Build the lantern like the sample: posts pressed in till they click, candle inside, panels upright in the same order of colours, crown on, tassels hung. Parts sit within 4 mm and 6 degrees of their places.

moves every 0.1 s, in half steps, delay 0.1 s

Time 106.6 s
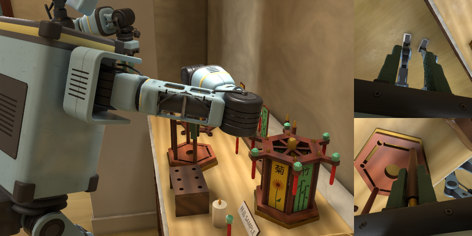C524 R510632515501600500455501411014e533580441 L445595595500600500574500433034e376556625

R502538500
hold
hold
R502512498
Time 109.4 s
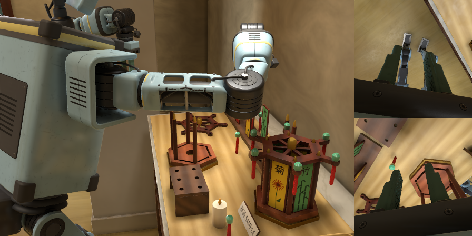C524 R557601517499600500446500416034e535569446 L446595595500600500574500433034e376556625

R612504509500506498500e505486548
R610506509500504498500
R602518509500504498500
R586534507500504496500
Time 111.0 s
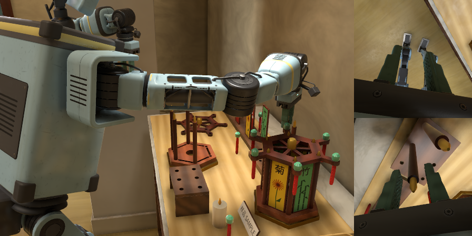C524 R590628519500600500440500420034e536576464 L446595595500600500574500433034e376556625

R500540500e498510500
R500514500
hold
R498500500500500500466
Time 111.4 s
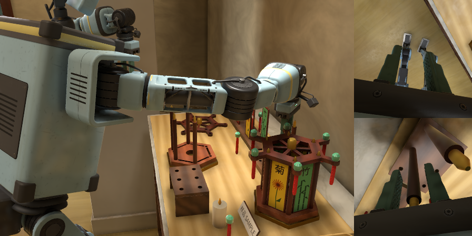C524 R590635519500600500440500420034e536579464 L446595595500600500574500433034e376556625

hold
hold
hold
R500494500
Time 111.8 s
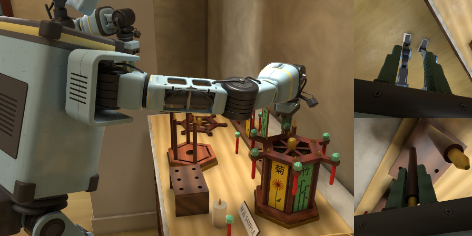C524 R590635519500600500440500420014e536579464 L446595595500600500574500433034e376556625

R498466502
R490436504
R466422512
R440426521
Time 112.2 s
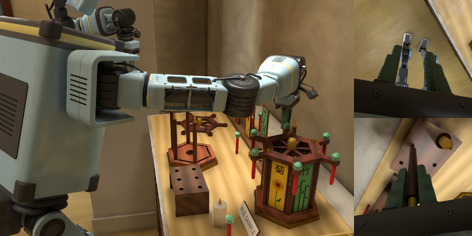C524 R588626520500600500440500420014e536576463 L446595595500600500574500433034e376556625

R420444531
R408462535e500490482
R402480537e500494488
R398488537
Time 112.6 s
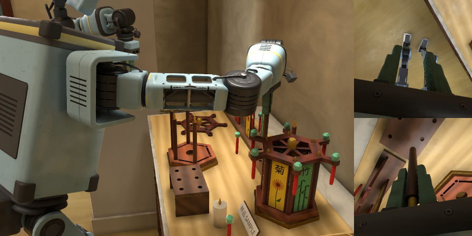C524 R571615527501600500440500420014e536573459 L446595595500600500574500433034e376556625

R396496537
R398498539
R398502539
R398506539
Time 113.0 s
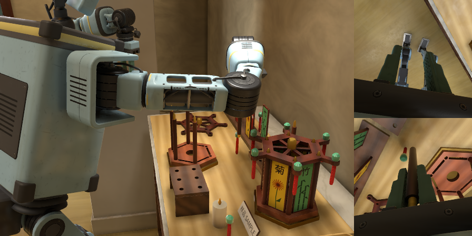C524 R549614535500600500440500420014e536574460 L446595595500600500574500433034e376556625

R398510539e498506534
R404514535
R420524529
R444536519
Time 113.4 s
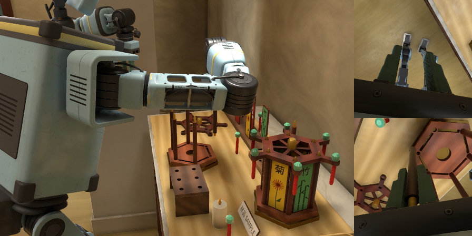C524 R528616543500600500440500420014e536576467 L446595595500600500574500433034e376556625

R472544510
R492544504
R500528500
R500510500
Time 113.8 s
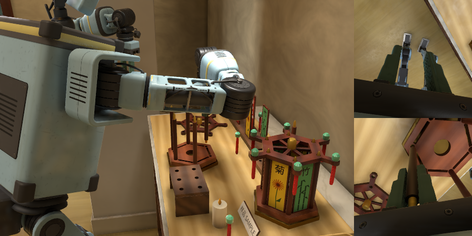C524 R522625545500600500440499420014e535581470 L446595595500600500574500433034e376556625

hold
hold
R502504500
R502508502
R500510502
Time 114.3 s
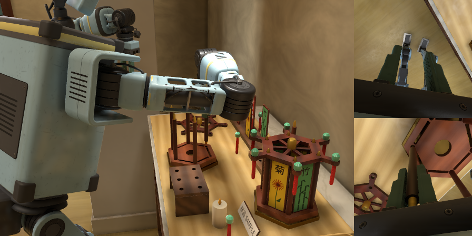C524 R522626545500600500440500420014e535582470 L446595595500600500574500433034e376556625

R500512500
R500514500
R500516500
R500518500
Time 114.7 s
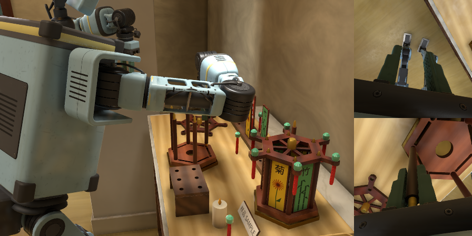C524 R522629545500600500440500420014e535583470 L446595595500600500574500433034e376556625

R500518500
R500512500
hold
hold
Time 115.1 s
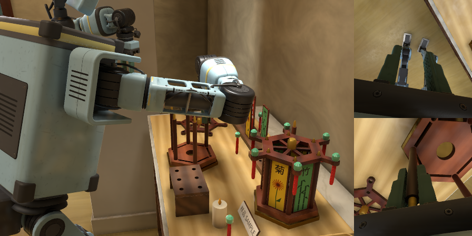C524 R522631545500600500440500420014e534584469 L446595595500600500574500433034e376556625

R500514500
R500524500
R500534500
R500540500
R502542500
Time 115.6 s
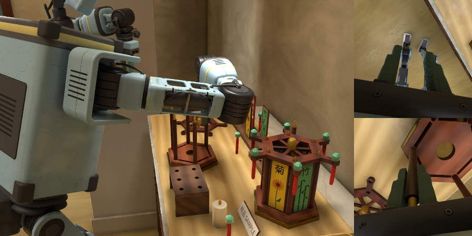C524 R522632545500600500440500420014e534584469 L445595594500600500574500433034e376556625

R502540500
hold
hold
R502514500e502496500
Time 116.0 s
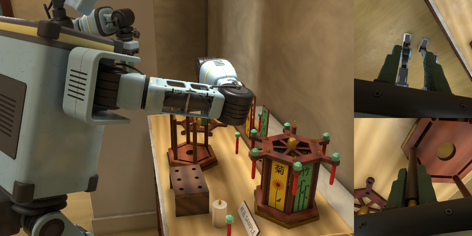C524 R522633545500600500440500420014e534585469 L445595594500600500574500433034e376556625

R502498500
R502494502
hold
hold
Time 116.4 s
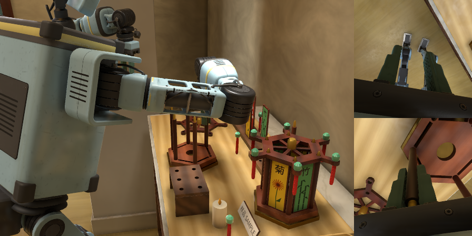C524 R522633545500600500440500420014e535584469 L446595595500600500574500433034e376557625

hold
R502494502498500500520
hold
hold
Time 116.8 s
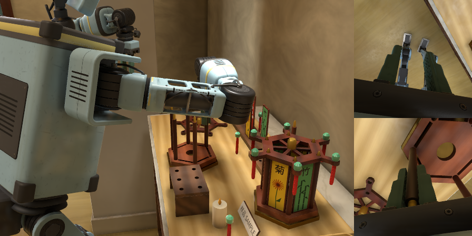C524 R522633545500600500440500420018e535584469 L446595595500600500574500433034e376556625

hold
R500496500
R500466500
R502432498
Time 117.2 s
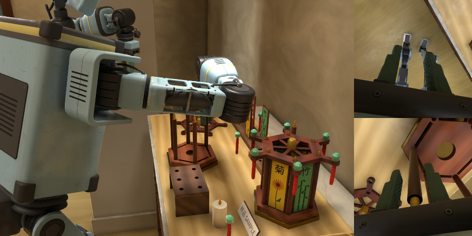C524 R522632545500600500440500420034e535583469 L446595595500600500574500433034e376556625

R508408496
R518400490e506450496
R538406478e508436480
R558420467e506444466
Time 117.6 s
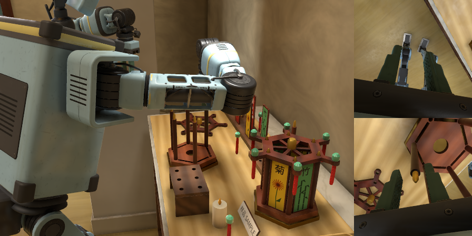C524 R524614544500600500440500420034e536576470 L446595595500600500574500433034e376556625

R579448457e505468456
R591470451
R597494447
R597498447
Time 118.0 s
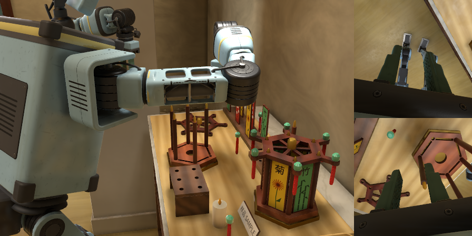C524 R540602535500600500440500420034e537568461 L446595595500600500574500433034e376557625

R597502445
R597500445
R597500447
R597500447e498490484
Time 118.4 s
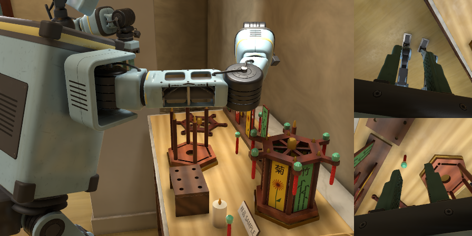C524 R560601523500600500440500420034e536568453 L446595595500600500574500433034e376556625

R599500445e500486494
R597502447
R585518453
R572534461
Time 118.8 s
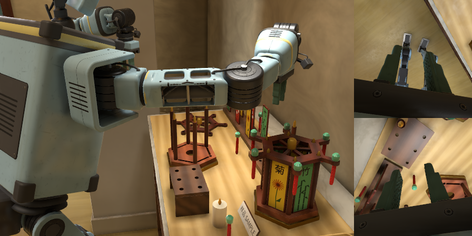C524 R581601512500600500440500420034e536566452 L446595595500600500574500433034e376556625

R546544477
R520546490
R504530498
hold
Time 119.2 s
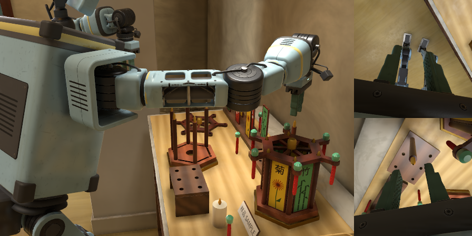C524 R592610506500600500440500420034e536568454 L446595595500600500574500433034e376556625

hold
R500500502
R500506502
R500530502
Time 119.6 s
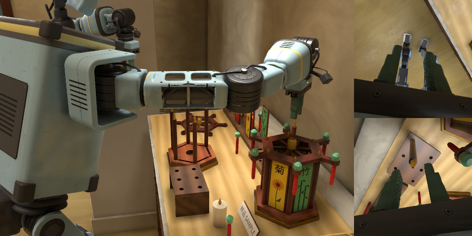C524 R592611506500600500440500420034e536569453 L446595595500600500574500433034e376556625

R498556500
R500576498
R500582500
R500578500e498522498
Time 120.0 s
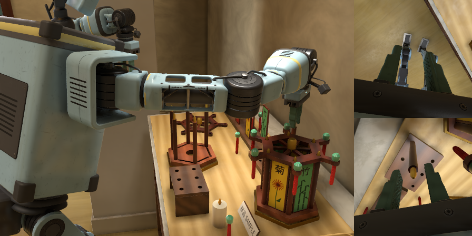C524 R592621506500600500440500420034e536573453 L446595595500600500574500433034e376556625

R500564500
R500536498
hold
hold
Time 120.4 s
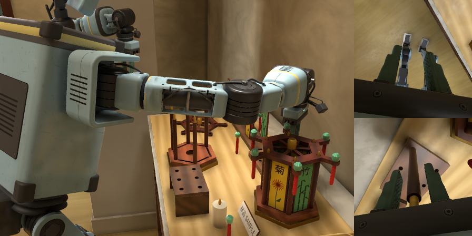C524 R592635506500600499440500420034e536577453 L446595595500600500574500433034e376557625

R500500502500500500466
hold
R500500500
hold
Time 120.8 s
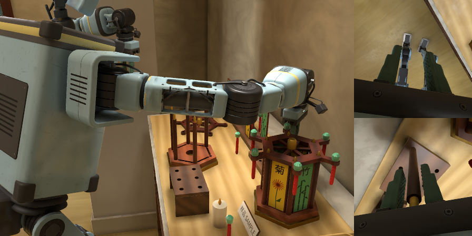C524 R592635506500600500440500420017e536577453 L446595595500600500574500433034e376557625

R500494500
R498468502
R490440504
R464430510
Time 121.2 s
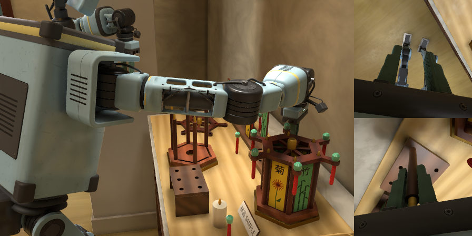C524 R591632506500600500440500420014e536576452 L446595595500600500574500433034e376557625

R438436517
R418452525
R406468527
R400482529e496492478
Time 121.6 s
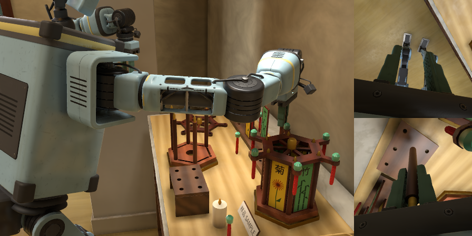C524 R580619509501600500440500420014e535573447 L446595595500600500574500433034e376557625

R400490531
R398496531
R398502529
R398502531
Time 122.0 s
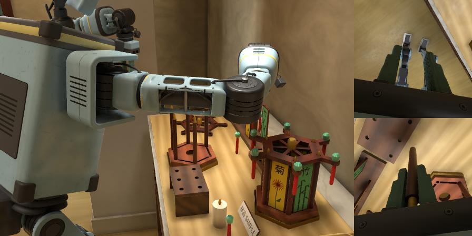C524 R558616516501600500440500420014e535572443 L446595595500600500574500433034e376556625

R398504531
R400506531e504502520
R406510529
R424518523
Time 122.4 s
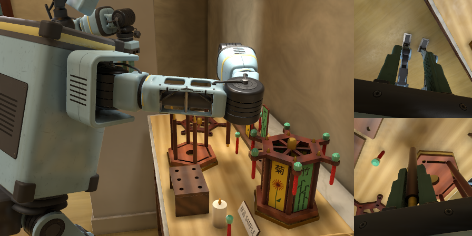C524 R537617522501600499440500420014e535573446 L446595595500600500574500433034e376556625

R446528515
R474534508
R492538502
R500526500
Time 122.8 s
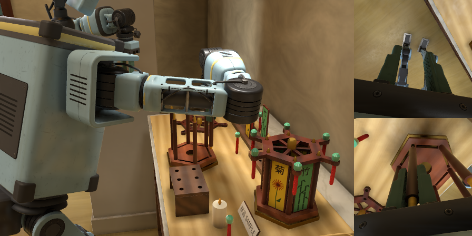C524 R525622526500600499440500420014e536576451 L446595595500600500574500433034e376556625

R502510500
hold
hold
R500504500
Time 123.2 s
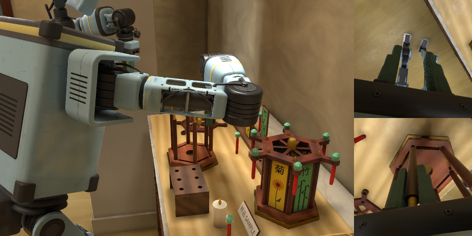C524 R525626526500600500440500420014e535577450 L446595595500600500574500433034e376556625

R500508500
R500512500
R500512500
R500514500
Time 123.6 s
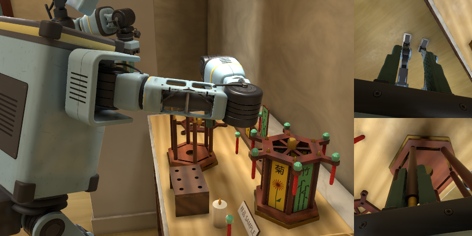C524 R525628526500600499440500420014e535578450 L446595595500600500574500433034e376556625

R500516500
R500518500
R500518500
R500512500
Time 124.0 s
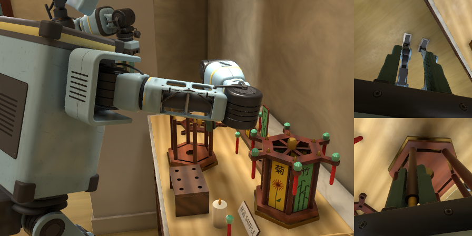C524 R525631526500600499440500420014e535579450 L446595595500600500574500433034e376556625

hold
hold
hold
R500514500
R500524500
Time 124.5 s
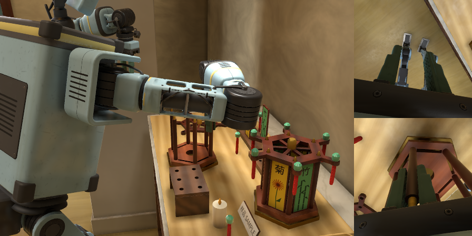C524 R525632526500600500440500420014e535579450 L446595595500600500574500433034e376556625

R500532500
R500540500
R500542500
hold
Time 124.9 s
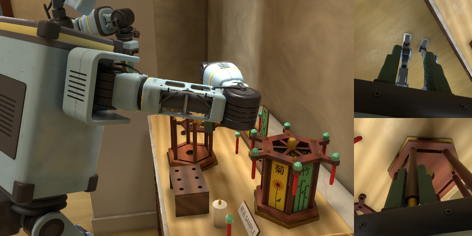C524 R524633526501600500440500420015e535580450 L445595594500600500574500433034e376556625

hold
R502514500
R502498500e502492498
R502494500
L500498500
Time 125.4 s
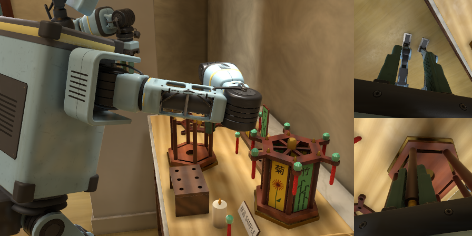C524 R524633526500600500440500420014e535580450 L446596595500600500574500433034e376557625

hold
hold
R502494500500498500520
hold
